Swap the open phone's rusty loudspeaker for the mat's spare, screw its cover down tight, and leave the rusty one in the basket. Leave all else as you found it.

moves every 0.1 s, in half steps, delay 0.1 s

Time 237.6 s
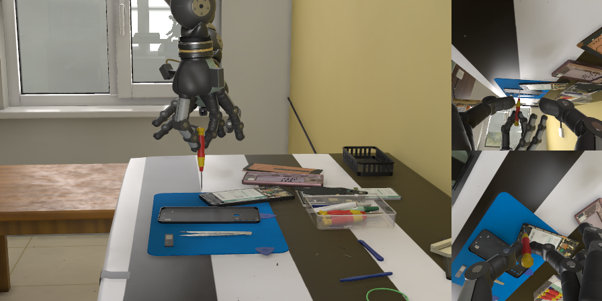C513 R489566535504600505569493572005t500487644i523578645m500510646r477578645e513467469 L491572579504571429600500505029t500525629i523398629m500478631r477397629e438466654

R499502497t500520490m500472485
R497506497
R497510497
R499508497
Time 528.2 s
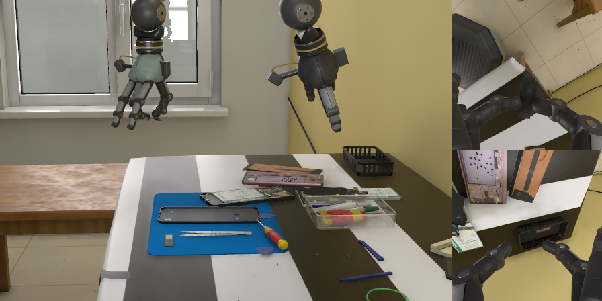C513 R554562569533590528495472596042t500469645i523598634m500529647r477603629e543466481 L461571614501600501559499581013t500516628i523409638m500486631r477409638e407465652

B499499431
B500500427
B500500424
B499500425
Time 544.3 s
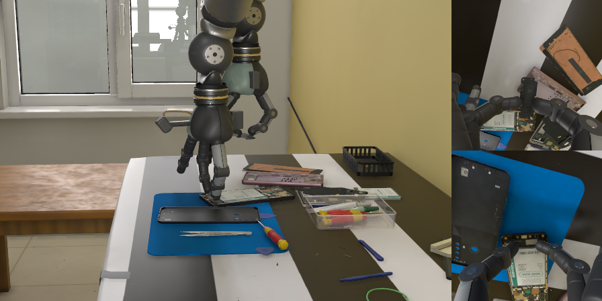C513 R494585530500600500463500593023t500480645i523603629m500520646r477602629e510480467 L510571568501600500593499536013t500516628i523409638m500486631r477409638e485465628

Rt500505499i500499500m500494499r500499501
R498500499t500498501i500502499m500502502r500501499
R498506499i500501500m500502501
R499510497i500501500
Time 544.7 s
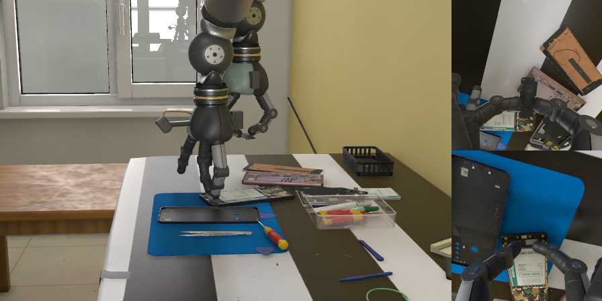C513 R493586530500600500463500593016t500483645i523602629m500516646r477601631e510480467 L510571568501600500593499536013t500516628i523409638m500486631r477409638e485465628

R499510497t500498500
R499510497
hold
hold
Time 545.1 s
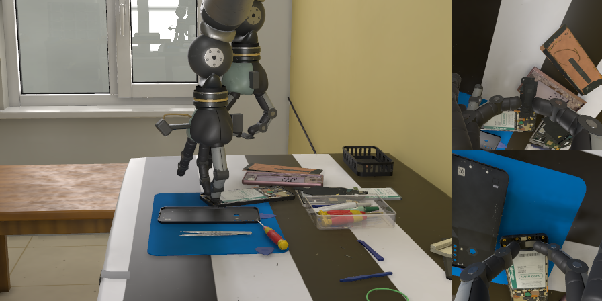C513 R493587530500600500463500593018t500481644i523602630m500517646r477601631e510481467 L510571567501600500593499536013t500516628i523409638m500486631r477409638e485465628

Rt500498501i500501499m500502501
hold
R499504497
R499496497m500503502
R499482497
R499466497i500502498
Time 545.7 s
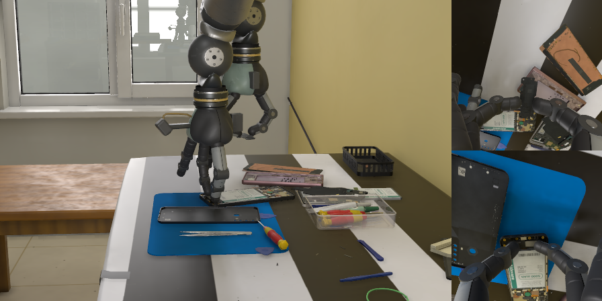C513 R493586530500600500463500593021t500480645i523601631m500519647r477601631e510481467 L510571568501600500593499536013t500516628i523409638m500486631r477409638e485465628

R499466497t500500501m500499500
Rt500501500m500499499
R498494499t500501500
hold
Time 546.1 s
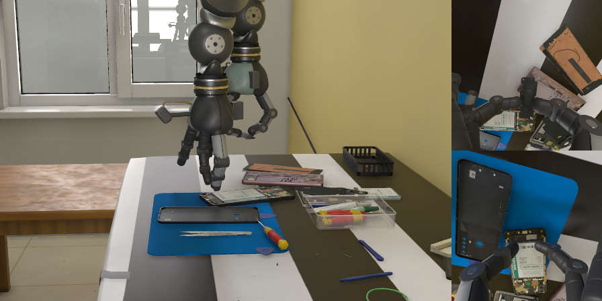C513 R494581530500600500463500593021t500480645i523601631m500518647r477601631e511478466 L510571568501600500593499536013t500516628i523409638m500486631r477409638e485465628

hold
R498480495t500497500m500503500
R495460487t500495500m500505500e509460495
R492452462m500504500e515442476
R491454435e515448450
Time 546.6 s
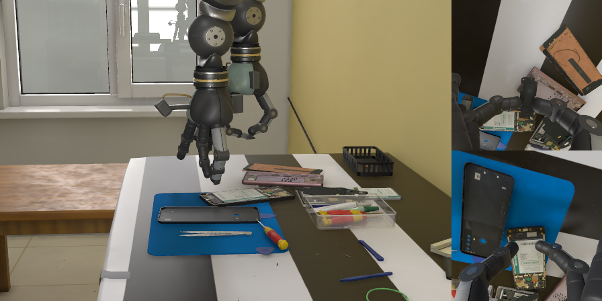C513 R493577529500600500463500593025t500478645i523601631m500521647r477601631e512474465 L510571568501600500593499536013t500516628i523409638m500486631r477409637e485465628

R487456414500500500500r500503497
R488458401500498500500
R492458397503492499500
R498458399506484496500
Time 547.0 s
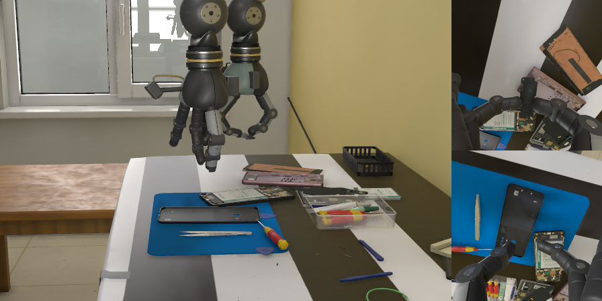C513 R491567512501600501463500593030t500475645i523601631m500523647r477601631e515464450 L510571567501600500593499536013t500516628i523409638m500486631r477409638e485465628

R505464411511474494500
R513470425512468492500 L497498497
R516474433513468490500 L491500485
R519474434515466491500 L485504474
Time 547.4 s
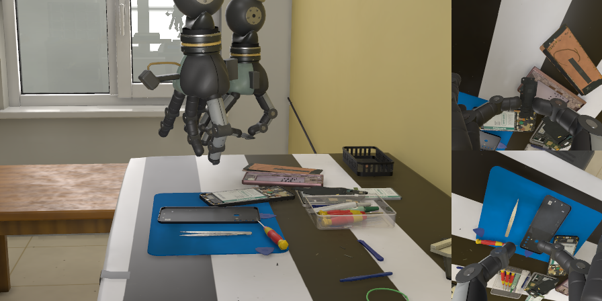C513 R493559493504600509447495585030t500475645i523601631m500523647r477601631e511458424 L510571567501600500593499536013t500516628i523409638m500486631r477409638e485465628

R519476436515466491500 L477508457
R518476438515468491500 L469510441
R519476436515466491500 L463512430
R518476438515466491500 L461514424
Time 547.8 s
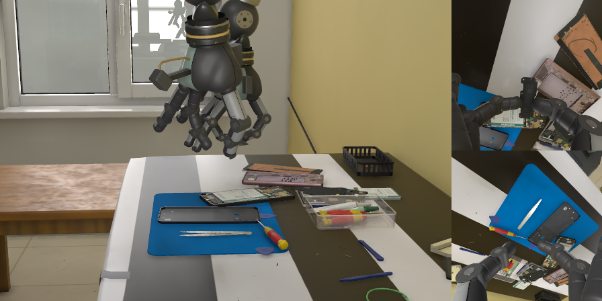C513 R497554479508597521427491568030t500475645i523601631m500523647r477601631e496456396 L505573559501600500593499535013t500516628i523409638m500486631r477409638e490468622

R520474437515466489500 L458514421499500502500
R520474437515466489500 L459516422e539524430
R520474439515466489500 L463518423
R519476441515466491500 L472522429
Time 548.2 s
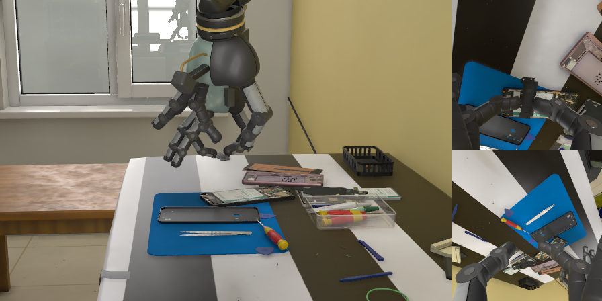C513 R502549466508594534412491547030t500475645i523601631m500523647r477601631e473456375 L496576542500600500593500536013t500516628i523409638m500486631r477409638e498473608

R521476441515466491500 L486530442
R521474441515466491500 L501538457
R520474443513468490500 L507538475
R518478449513472490500 L504532491
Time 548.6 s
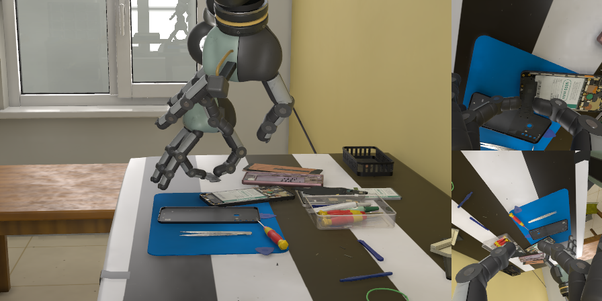C513 R507543451504588548402494519030t500475645i523601631m500523647r477601631e452457366 L494584527500600500593500536013t500516628i523409638m500486631r477409638e503482593

R514480456510474491500 L500524500
R511482463509478493500 L499518502
R510486472509482495500
R508490477506488496500
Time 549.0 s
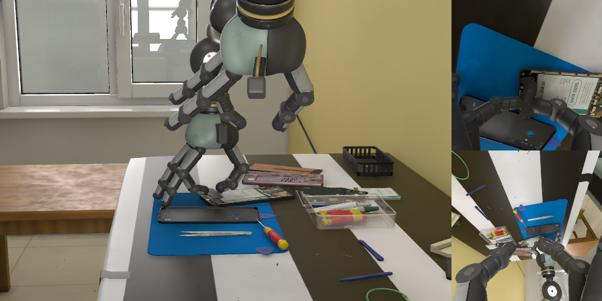C513 R510539442500584555400498502030t500475645i523601631m500523647r477601631e448458365 L494588527500600500593500536013t500516628i523409638m500486631r477409638e502484592

R503494488 L499498502
R499496497500498500500
hold
hold
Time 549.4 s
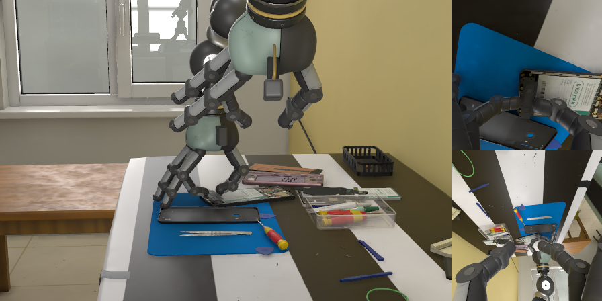C513 R511538439498582557400500496030t500475645i523601631m500523647r477601631e448458365 L494589527500600500593500536013t500516628i523409638m500486631r477409638e502484593

hold
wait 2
R498500506 L498500504
hold
hold
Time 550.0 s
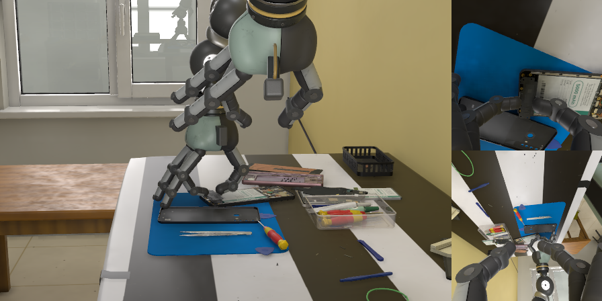C513 R511538439498582557400500496030t500475645i523601631m500523647r477601631e448457365 L494589527500600500593500536013t500516628i523409638m500486631r477409638e502484593

R497498501
hold
L497500501
L497504503
L497504503500498500500
L497502501
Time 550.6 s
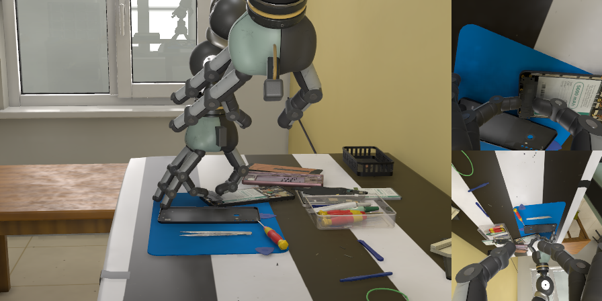C513 R511538439498582557400500496030t500475645i523601631m500523647r477601631e448458365 L494589527500600500593500536013t500516628i523409638m500486631r477409638e502485593

hold
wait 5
L498498504
hold
hold
